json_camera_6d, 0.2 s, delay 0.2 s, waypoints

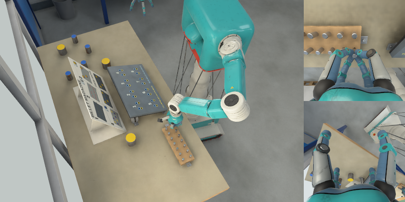R -67 -613 1687, 0 54 84, 26 81 -52, 126, tips 0 -73 123, 72 0 123, 0 72 123, -72 0 123. L 119 126 1402, -1 55 84, -94 -30 18, 6, tips 0 11 122, 10 0 122, 0 -9 122, -9 0 122. Base. Camera 1303, 0 -54 -84
{"right": {"position": [-0.067, -0.613, 1.687], "rotation": [0.967, -0.215, 0.139, 0.256, 0.814, -0.522], "gripper": 0.126, "thumb": [0.000, -0.073, 0.123], "index": [0.072, 0.000, 0.123], "middle": [0.000, 0.072, 0.123], "ring": [-0.072, 0.000, 0.123]}, "left": {"position": [0.119, 0.126, 1.402], "rotation": [-0.348, 0.784, -0.514, -0.937, -0.295, 0.184], "gripper": 0.006, "thumb": [0.000, 0.011, 0.122], "index": [0.010, 0.000, 0.122], "middle": [0.000, -0.009, 0.122], "ring": [-0.009, 0.000, 0.122]}, "base": [0.000, 0.000, 0.000]}

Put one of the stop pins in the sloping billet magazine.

{"right": {"position": [-0.067, -0.613, 1.687], "rotation": [0.967, -0.215, 0.140, 0.256, 0.814, -0.522], "gripper": 0.126, "thumb": [0.000, -0.073, 0.123], "index": [0.072, 0.000, 0.123], "middle": [0.000, 0.072, 0.123], "ring": [-0.072, 0.000, 0.123]}, "left": {"position": [0.100, 0.086, 1.394], "rotation": [-0.349, 0.784, -0.513, -0.937, -0.295, 0.185], "gripper": 0.000, "thumb": [0.000, -0.005, 0.113], "index": [-0.012, 0.000, 0.107], "middle": [0.000, 0.013, 0.107], "ring": [0.012, 0.000, 0.107]}, "base": [0.000, 0.000, 0.000]}
